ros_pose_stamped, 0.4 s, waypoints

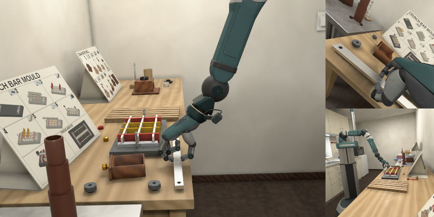R 349 545 10, -2 2 -100, 53 85 0, 8, tips 18 30 106, 18 63 108, 6 45 63. Base. Camera -401 1032 412, 83 -49 -26, -52 -85 -5
pose: {position: {x: 0.3493, y: 0.5448, z: 0.0101}, orientation: {x: -0.274, y: -0.962, z: -0.005, w: 0.014}}
gripper: {position: 0.0085}
thumb: {thumb_x: 0.0180, thumb_y: 0.0303, thumb_z: 0.1064}
index: {index_x: 0.0182, index_y: 0.0629, index_z: 0.1081}
middle: {middle_x: 0.0061, middle_y: 0.0446, middle_z: 0.0630}
base: {forward: 0.0000, left: 0.0000, turn_left: 0.000}

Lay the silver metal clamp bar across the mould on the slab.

pose: {position: {x: 0.3694, y: 0.5619, z: 0.1336}, orientation: {x: -0.251, y: -0.968, z: 0.001, w: -0.006}}
gripper: {position: 0.0000}
thumb: {thumb_x: 0.0185, thumb_y: 0.0390, thumb_z: 0.1028}
index: {index_x: 0.0195, index_y: 0.0537, index_z: 0.1030}
middle: {middle_x: 0.0061, middle_y: 0.0446, middle_z: 0.0629}
base: {forward: -0.0002, left: 0.0000, turn_left: 0.000}
